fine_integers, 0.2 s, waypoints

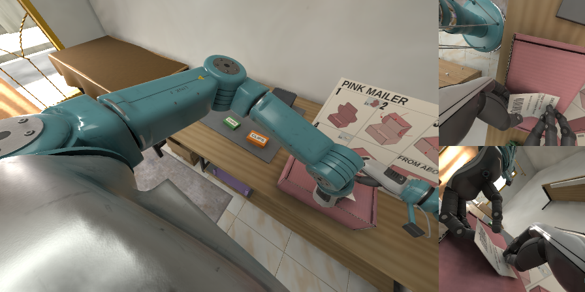R 564 -118 98, 14 53 -84, 22 81 55, 0, tips 14 46 122, 22 51 126, 4 49 125. L 484 -130 118, 75 -53 -39, 49 6 87, 18, tips 15 -31 125, 21 -67 125, 4 -62 126. Base. Head 40 54. Camera 145 47 538, 45 38 -81, 64 -77 0
56414,-11847,9790,3874,29145,8701,0,1400,4568,12172,2239,5070,12579,370,4929,12542,48426,-12998,11817,15870,12082,3995,1839,1513,-3122,12459,2115,-6678,12467,444,-6244,12561,0,0,0,6983,9478

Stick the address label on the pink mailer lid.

56406,-11869,9285,3879,29206,8625,0,1562,4621,12188,2046,4263,12277,409,4578,12384,46940,-12940,11916,15870,12089,3983,1638,1499,-3138,12464,2115,-6278,12567,442,-6233,12568,-1,1,0,6979,9479
